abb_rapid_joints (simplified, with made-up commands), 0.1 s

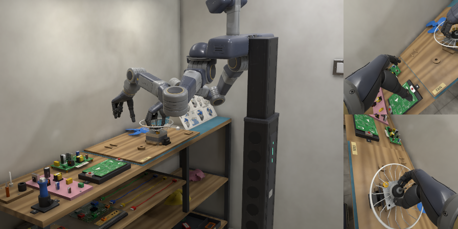R joints 23 44 -78 101 32 -71 21, 436 49 927, 0 0 -100, 70 71 0, 43, tips 14 18 125, 24 76 125, 6 76 126, -9 40 65, -22 39 59. L joints 95 77 -84 118 76 -64 9, 409 335 1040, 0 -1 -100, -98 22 0, 96, tips 15 12 123, 24 -106 124, 6 -106 125, -10 -40 66, -21 -39 59. Torso joints 636. Base. Camera -680 1646 1476, 52 -82 -24, -84 -53 -2
T_ROB_R: MoveAbsJ [23.2,44.4,-78.2,100.7,32.5,-71.1,20.8], v10, fine, tool0;
T_ROB_R: g_MoveTo 42.8;
T_ROB_R: Set_thumb [14.4,18.0,124.5];
T_ROB_R: Set_index [23.6,76.0,125.5];
T_ROB_R: Set_middle [6.1,75.8,125.7];
T_ROB_R: Set_ring [-9.4,40.1,65.4];
T_ROB_R: Set_little [-21.7,38.6,59.3];
T_ROB_L: MoveAbsJ [95.4,76.9,-84.1,118.1,75.7,-64.4,9.1], v10, fine, tool0;
T_ROB_L: g_MoveTo 96.0;
T_ROB_L: Set_thumb [15.5,12.2,123.0];
T_ROB_L: Set_index [23.5,-105.9,123.8];
T_ROB_L: Set_middle [6.2,-106.0,125.1];
T_ROB_L: Set_ring [-9.8,-40.0,66.1];
T_ROB_L: Set_little [-21.2,-38.8,59.2];
Set_torso [635.8];
Set_base [0.0,0.0,0.0];

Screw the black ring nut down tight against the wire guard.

T_ROB_R: MoveAbsJ [23.3,44.2,-78.2,100.8,32.3,-71.1,20.9], v10, fine, tool0;
T_ROB_R: g_MoveTo 22.0;
T_ROB_R: Set_thumb [15.4,23.0,124.5];
T_ROB_R: Set_index [23.6,71.0,125.5];
T_ROB_R: Set_middle [6.1,69.8,125.7];
T_ROB_R: Set_ring [-9.4,40.3,65.0];
T_ROB_R: Set_little [-21.4,38.7,58.7];
T_ROB_L: MoveAbsJ [95.4,76.9,-84.1,118.1,75.7,-64.4,9.2], v10, fine, tool0;
T_ROB_L: Set_thumb [15.5,12.1,123.0];
T_ROB_L: Set_middle [6.5,-106.2,125.8];
T_ROB_L: Set_ring [-9.9,-39.9,66.1];
T_ROB_L: Set_little [-20.9,-38.9,59.2];
Set_base [0.1,0.0,0.0];
